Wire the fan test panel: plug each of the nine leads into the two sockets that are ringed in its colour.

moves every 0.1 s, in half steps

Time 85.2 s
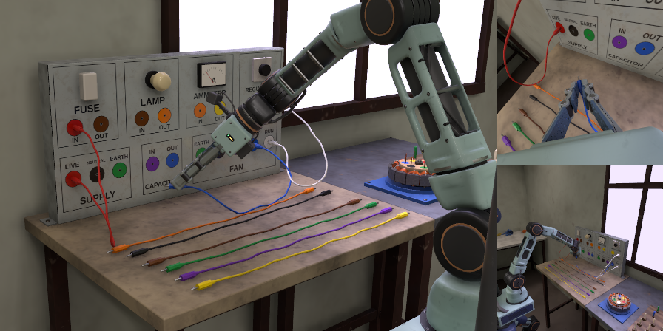C516 R467600574429570510514500599011e559510501

R518474538500536500500
R515478542500536500500
R512482546500536500500
R506486548500536500500
R501488550500536500500
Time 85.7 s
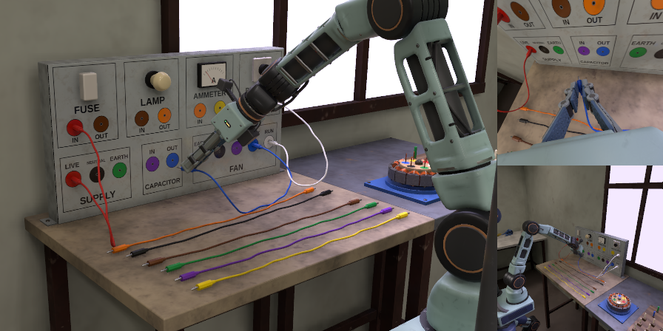C516 R471595585436570532546500589011e559508496

R497494551500536500500
R492502550500536500500
R485508548502538499500
R479512546502536499500
R476516537502524501500
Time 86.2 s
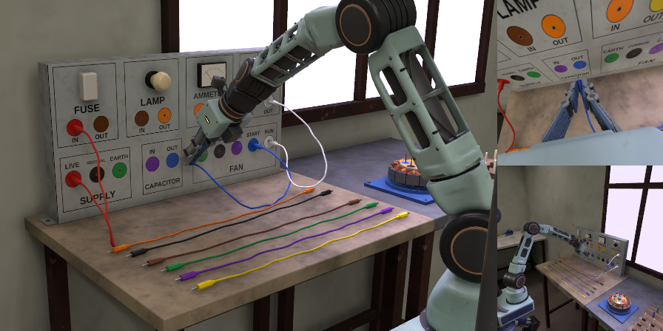C516 R468595599451570552573500569011e546513493

R478518530501510502500
R486514521500504500500
R491508511
hold
R500500500501500502500
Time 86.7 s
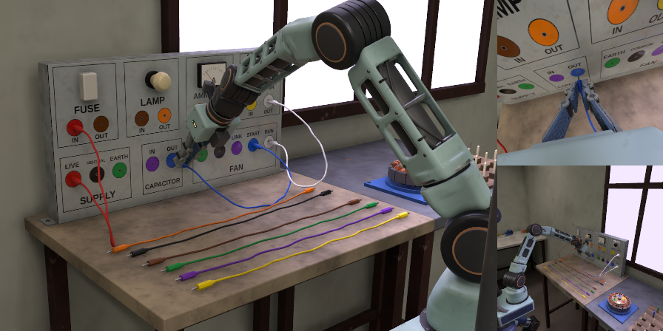C516 R464598604454570555576500565011e539517495

hold
hold
hold
R501500502
R497498503
R495498506
